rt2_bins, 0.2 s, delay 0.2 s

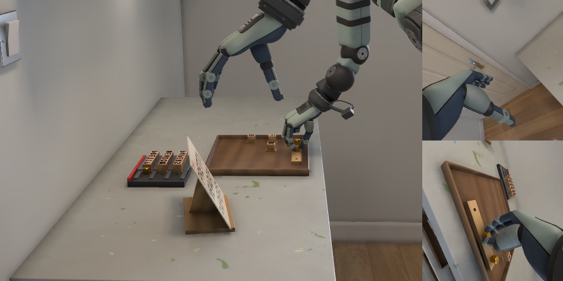R 291 -515 32, 2 -27 -96, 100 8 0, 8, tips 13 29 104, 20 50 105, 5 49 106, -8 34 53. L 520 212 329, 0 0 -100, -100 0 0, 81, tips 13 10 103, 18 -89 104, 3 -89 105, -11 -90 102. Base. Camera 642 1163 540, -8 -96 -28, -100 9 -4

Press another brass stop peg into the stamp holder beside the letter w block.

0 128 128 128 128 128 128 255 128 128 128 128 128 128 128 128 128 128 128 127 128 128 128 128 128 128 0 128 128 128 128 128 128 128 128 128 128 128 128 128 128 128
